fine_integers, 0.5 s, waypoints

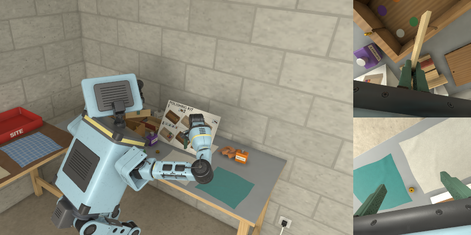R 411 -329 193, 0 0 -100, 1 100 0, 110. L 480 264 184, 1 0 -100, 48 88 1, 6. Base. Camera -644 -1161 1137, 64 60 -48, 70 -71 6
41092,-32916,19327,111,31374,-47,11000,47951,26385,18407,7729,30377,80,559,0,0,0

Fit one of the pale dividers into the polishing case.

41087,-32926,19321,112,31373,-52,11000,40356,25982,18395,-1730,31311,3,0,-8,-23,0
